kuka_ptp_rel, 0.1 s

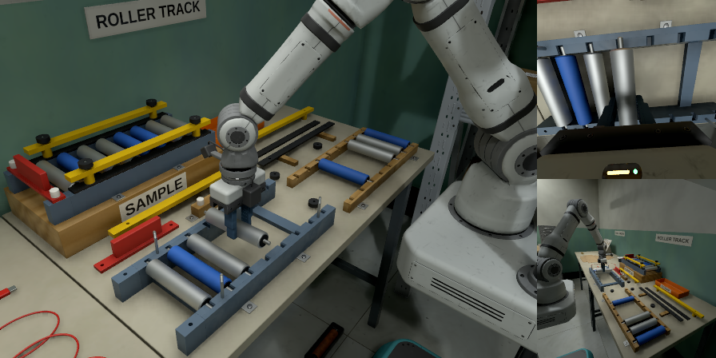R joints -45 35 105 -1 39 43, 432 372 88, 0 -1 -100, 4 -100 1, 33. Torso joints 539. Base. Camera -51 850 622, 55 -65 -52, -75 -66 2

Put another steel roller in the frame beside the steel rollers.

PTP_REL {A1 0.06, A2 0.37, A3 0.03, A4 0.02, A5 -0.39, A6 -0.08}
GRIP(23.9)
